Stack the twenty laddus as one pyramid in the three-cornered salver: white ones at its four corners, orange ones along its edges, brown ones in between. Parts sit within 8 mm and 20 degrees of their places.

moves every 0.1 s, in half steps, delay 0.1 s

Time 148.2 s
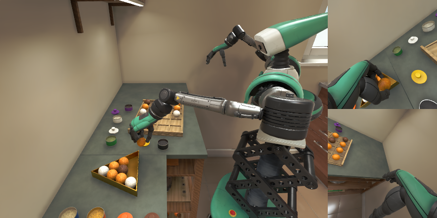C528 R584573542500600499417501555096t515488623i521606624m504606625r487607622l472604602e673559566 L474611388497600500600503503019t515476624i515429625m507456568r490459561l479460555e570553339

L473514402500494500500
L477522423
L486528453498496502500
L493524481
L499514494500498500500
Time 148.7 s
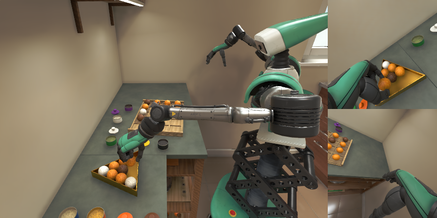C528 R584573542500600499417501555096t515488623i521606624m504606625r487607622l472604602e673559566 L468615366497600500600503507019t515476624i515429625m507456568r490459561l479460555e573551338

hold
hold
hold
L500512500
L500526500
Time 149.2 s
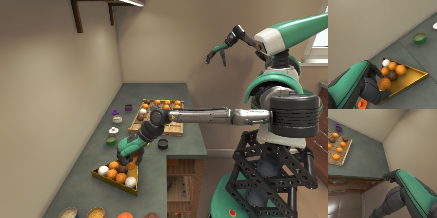C528 R584573542500600499417501555096t515488623i521606624m504606625r487607622l472604602e673559566 L468617365497600500600503508019t515476624i515429625m507456568r490459561l479460555e572552338

L502536500
L500534500
L500526500
L500516500
L502508500
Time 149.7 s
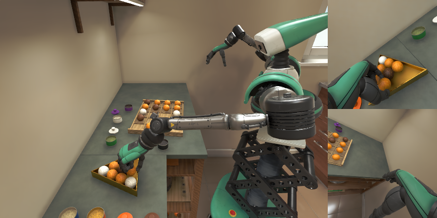C528 R584573542500600499417501555096t515488623i521606624m504606625r487607622l472604602e673559566 L468625365497600500600503508019t515476624i515429625m507456568r490459561l479460555e571553338

hold
hold
hold
L500498500t500498500i500502500
L500496500t500501500i500500501
L500494500i500499500
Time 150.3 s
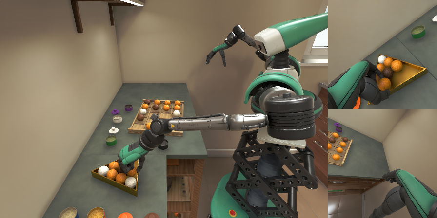C528 R584573542500600499417501555096t515488623i521606624m504606625r487607622l472604602e673559566 L468626365497600500600503508019t515477624i515429625m507456568r490459561l479460555e571553338

L500490500t500502500i500498500
L500480500t500504500i500497499m500500501r500500501l500500501
L501466504t500509500i500492500m500500503r500500502l500500502
L502448525m500500505r500501503
L501440551500502500500r500501503l500500502
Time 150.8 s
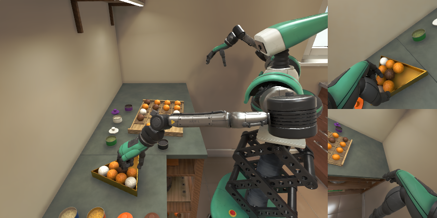C528 R584573542500600499417501555096t515488623i521606624m504606625r487607622l472604602e673559566 L468621366497600500600503508029t515483624i515423625m507456570r490459562l479460556e571552338

L500452579500504500500m500500503
L501472600500504500500r500500502l500500502
L501490612500506500500
L501498612500506500500l500501501
L503502610500506500500l500501501
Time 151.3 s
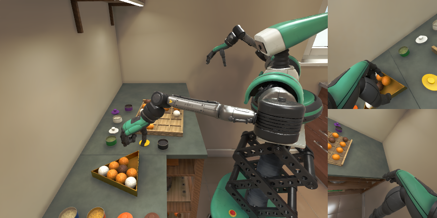C528 R584573542500600499417501555096t515488623i521606624m504606625r487607622l472604602e673559566 L468612388496600499600504505033t515486624i515420625m507456574r491460565l478460559e566556340

L503500610502506498500
L501500610502506498500
L501502612500506500500
L501504612500506500500e437592572
L501502612500506500500
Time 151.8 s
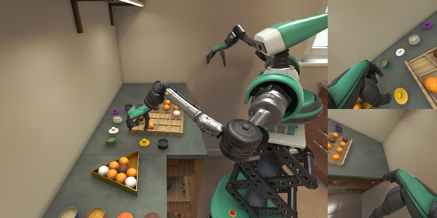C528 R584573542500600499417501555096t515488623i521606624m504606625r487607622l472604602e673559566 L469612416497600500600503499033t515486624i515420625m507456574r491460566l478461559e551579349

L501500612500506500500
L503502612500506500500
L501502612500506500500
L501502612500508500500
L501500612500508500500
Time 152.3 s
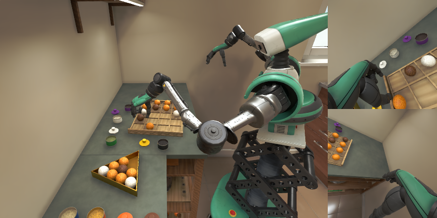C528 R584573542500600499417501555096t515488623i521606624m504606625r487607622l472604602e673559566 L469612444497600500600503494033t515486624i515420625m507456574r491460566l478461559e538593371

L501502612502506500500
L501502612502506500500
L503502612500506500500
L503500612500506500500e488488593
L501502612502506500500
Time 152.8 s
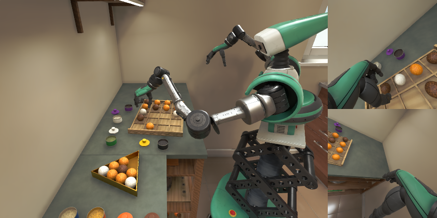C528 R584573542500600499417501555096t515488623i521606624m504606625r487607622l472604602e673559566 L469612473497600500599503488033t515486624i515420625m507456574r491460566l478461559e531596395

L500510606
L501520596502504502500
L502526567500504502500
L500528536
L498518512
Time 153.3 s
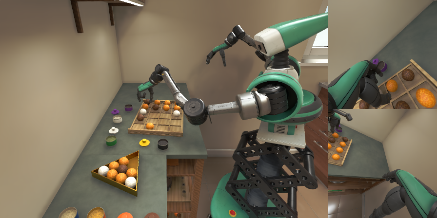C528 R584573543500600499417501555096t515488623i521606624m504606625r487607622l472604602e673559566 L469616495497600500599503484033t515486624i515420625m507456574r491460566l478461559e531593416

L500508502
hold
hold
hold
L500524498t500495500i500505500
L500544498
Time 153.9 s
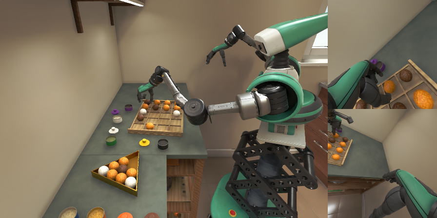C528 R584573542500600499417501555096t515488623i521606624m504606625r487607622l472604602e673559566 L469618496496600500599504484033t515486624i515420625m507456574r491460566l478461559e532594418

L500546498t500495500i500505500
L500522500t500496500i500505500
L500508498t500496500i500505500
Li500505500
Lt500499500i500501500
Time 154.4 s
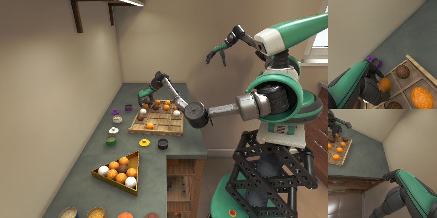C528 R584573542500600499417501555096t515488623i521606624m504606625r487607622l472604602e673559566 L469625496496600500599504484023t515480624i515428625m507456574r491460566l478461559e533598416

L502500500t500496499i501505499m500500499r500500499l501500499
Lm500500497r500500497l501500497
Lt500495499i500506499
Li500505499m500500497r500500497l500500498
L500492500m500500497l500499498
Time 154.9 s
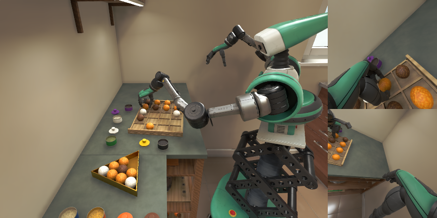C528 R584573542500600499417501555096t515488623i521606624m504606625r487607622l472604602e673559566 L469625496496600500599504484021t515479624i515430625m507456571r491460563l479461557e533598416

L500478500r499499498
L499458492
L500440476500498500500
L499436447e487480459
L500446417500496500500e488488431
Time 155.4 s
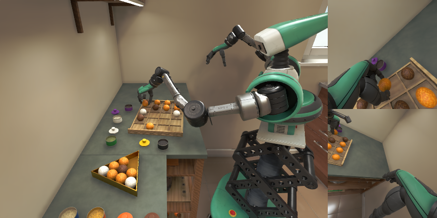C528 R584573543500600499417501555096t515488623i521606624m504606625r487607622l472604602e673559566 L469617493496600500599504485020t515479624i515430625m507456568r490459561l479460555e532595415

L499466392500494500500e493498411
L498484384500494498500e501506403
L498494384500494498500
L498498382498494500500
L498496384498494500500
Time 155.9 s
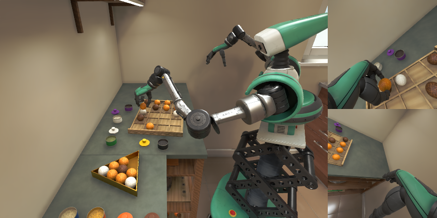C528 R584573542500600499417501555096t515488623i521606624m504606625r487607622l472604602e673559566 L469611466496600501599504490020t515478624i515431625m507456568r490459561l479460555e531595394

L498498382500494500500
L498498384500492500500
L498498384500492500500
L498496384498494500500e538464409
L498498384498494500500e547452405
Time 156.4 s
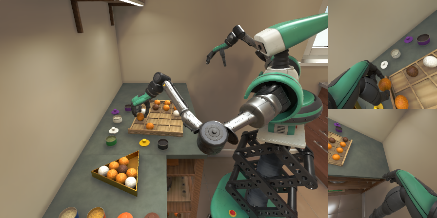C528 R584573542500600499417501555096t515488623i521606624m504606625r487607622l472604602e673559566 L468611437496600500600504496020t515478624i515431625m507456568r490459561l479460555e538593370

L498498384500492500500
L500498386500492500500
L500496386500494500500
L500496386500494500500
L498496386500494500500
